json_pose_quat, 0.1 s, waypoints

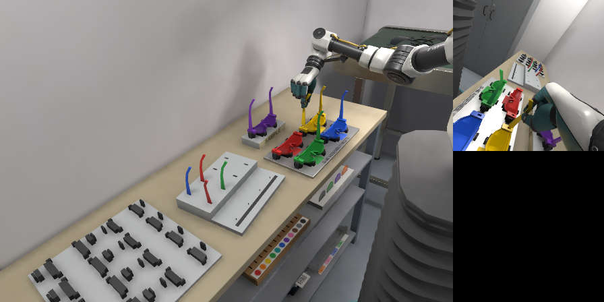R 434 -453 141, 1 31 -95, 39 88 28, 0, tips 16 39 124, 16 54 126, 7 44 67, -10 42 60, -21 41 54. Base. Camera 255 643 697, 35 -75 -56, -92 -37 -9
{"arm": {"position": [0.434, -0.453, 0.141], "rotation": [0.028, -0.196, -0.968, -0.152], "gripper": 0.000, "thumb": [0.016, 0.039, 0.124], "index": [0.016, 0.054, 0.126], "middle": [0.007, 0.044, 0.067], "ring": [-0.010, 0.042, 0.060], "little": [-0.021, 0.041, 0.054]}, "base": [0.000, 0.000, 0.000]}

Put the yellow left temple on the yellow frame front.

{"arm": {"position": [0.436, -0.452, 0.137], "thumb": [0.016, 0.044, 0.122], "index": [0.017, 0.048, 0.124], "middle": [0.007, 0.044, 0.066], "ring": [-0.010, 0.042, 0.059]}}
